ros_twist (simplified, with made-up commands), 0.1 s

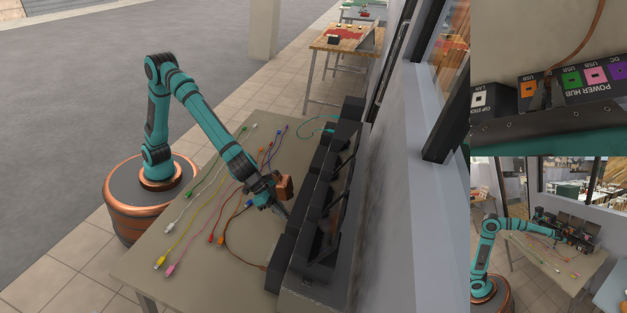R 806 -500 46, 71 -16 -69, 22 98 0, 11. Camera 774 -1183 783, -17 79 -60, 98 22 1

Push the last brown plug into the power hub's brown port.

twist: {linear: {x: 0.009, y: -0.002, z: -0.011}, angular: {x: 0.02, y: -0.04, z: 0.03}}
gripper: {position: 0.000}
